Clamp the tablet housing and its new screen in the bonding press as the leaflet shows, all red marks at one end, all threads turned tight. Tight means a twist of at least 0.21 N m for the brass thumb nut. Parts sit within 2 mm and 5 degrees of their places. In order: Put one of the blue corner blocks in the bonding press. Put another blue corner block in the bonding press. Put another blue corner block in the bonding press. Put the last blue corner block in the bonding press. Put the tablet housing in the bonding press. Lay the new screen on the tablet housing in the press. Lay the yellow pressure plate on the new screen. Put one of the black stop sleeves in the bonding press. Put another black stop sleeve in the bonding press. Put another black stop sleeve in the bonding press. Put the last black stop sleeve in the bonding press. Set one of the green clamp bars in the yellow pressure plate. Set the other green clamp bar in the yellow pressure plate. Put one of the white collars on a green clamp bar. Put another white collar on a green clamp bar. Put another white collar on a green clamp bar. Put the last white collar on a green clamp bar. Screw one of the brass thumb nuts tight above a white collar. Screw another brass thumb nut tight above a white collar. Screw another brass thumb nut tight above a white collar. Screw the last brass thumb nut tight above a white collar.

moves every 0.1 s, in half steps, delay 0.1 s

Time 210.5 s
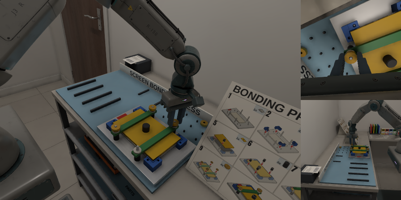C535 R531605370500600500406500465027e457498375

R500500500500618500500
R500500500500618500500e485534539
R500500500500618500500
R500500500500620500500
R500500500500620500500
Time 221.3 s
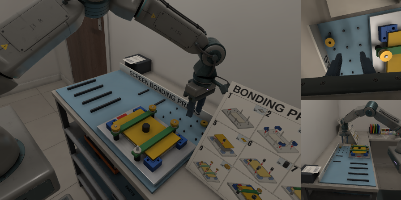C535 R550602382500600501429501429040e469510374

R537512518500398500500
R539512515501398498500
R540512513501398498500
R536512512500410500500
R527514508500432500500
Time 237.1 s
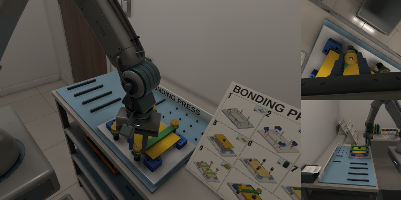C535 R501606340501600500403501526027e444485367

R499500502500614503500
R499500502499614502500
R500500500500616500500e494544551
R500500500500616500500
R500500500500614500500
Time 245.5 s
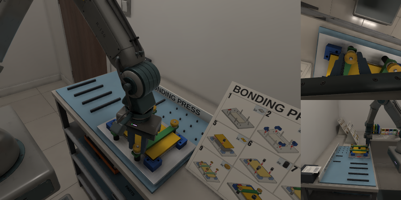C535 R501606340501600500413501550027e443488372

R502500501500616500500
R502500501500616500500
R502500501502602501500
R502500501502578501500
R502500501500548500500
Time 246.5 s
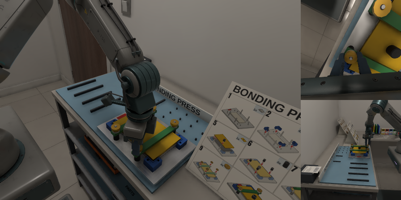C535 R501606340501600500521500598028e441501387

hold
R500500497499502502500
R500496497
R500480500500500500500e489496502
R498458499500496500500
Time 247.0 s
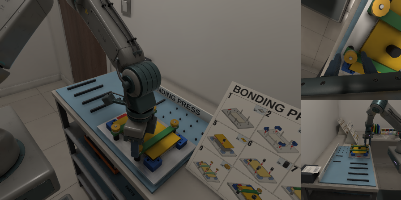C535 R501606341500600500522500597045e441501387

R495436496500478500500
R492424491500456500500
R488428486500432500500
R485438484500414500500
R485444484500408500500
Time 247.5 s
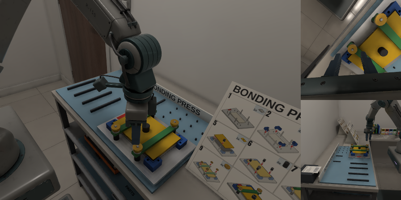C535 R499589339501600500491500600045e432490380

R485446484500414500500
R488458489500432500500
R493472492500452500500
R496486495500476500500
hold
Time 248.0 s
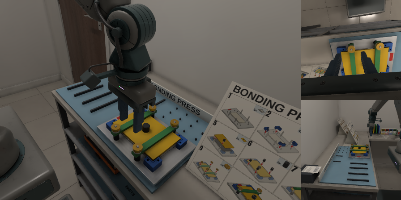C535 R496576335501600501429500570045e423476363

R500500500499500502500
hold
R500500500500500500500
hold
hold
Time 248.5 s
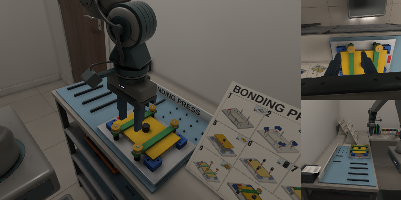C535 R495576335500600500427500568045e423476362

hold
hold
hold
hold
hold
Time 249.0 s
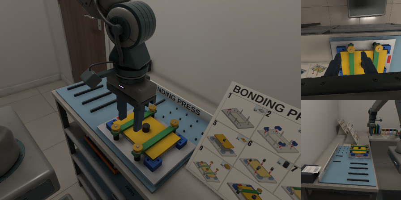C535 R495576335501600500427500568045e423475362

hold
hold
hold
hold
hold
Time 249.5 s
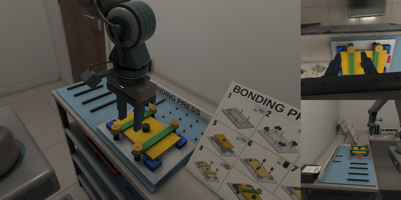C535 R495576335501600500427500568045e423475362

done
